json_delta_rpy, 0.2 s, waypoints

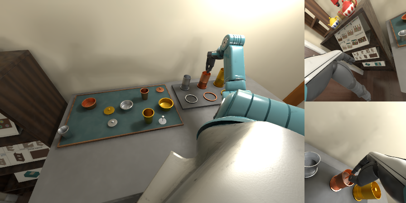R 269 -794 944, 0 0 -100, 58 -81 0, 1, tips 16 35 124, 16 57 125, 7 45 63. L 516 257 1015, 0 0 -100, -100 0 0, 96, tips 15 12 123, 21 -106 124, 4 -106 125. Base. Head -52 45. Camera 133 -64 1328, 44 -55 -71, -79 -62 0

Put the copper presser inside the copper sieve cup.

{"right": {"position": {"x": 0.0, "y": 0.0, "z": -13.0}, "grip": 0.00, "thumb": {"thumb_x": 1.1, "thumb_y": 10.7, "thumb_z": -3.2}, "index": {"index_x": 1.5, "index_y": -10.4, "index_z": -3.7}, "middle": {"middle_x": 0.0, "middle_y": 0.0, "middle_z": -0.2}}, "left": {"position": {"x": 0.0, "y": 0.1, "z": 0.0}}, "base": {"forward": -0.1, "left": 0.4, "turn_left": 0.0}, "head": {"pan": 0.8, "tilt": -0.3}}
